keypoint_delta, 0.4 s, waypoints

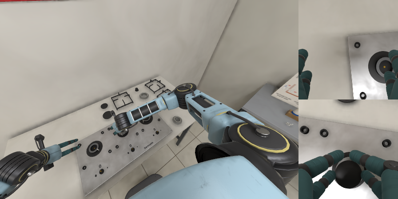R -192 596 307, -34 88 34, 71 0 71, 6, tips 19 -13 128, 19 9 127, -19 27 131, -19 -27 131. L -432 536 146, -24 87 44, 87 0 49, 112, tips 19 66 131, 19 -66 131, -19 -66 131, -19 66 131. Base. Camera 670, 0 74 67, 100 0 0

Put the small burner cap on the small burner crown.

R500505501501499502495500496t500500500i500500500m500483496r500517495 L501500500500500500500499501i500500500m500500500r500500500 B500500500
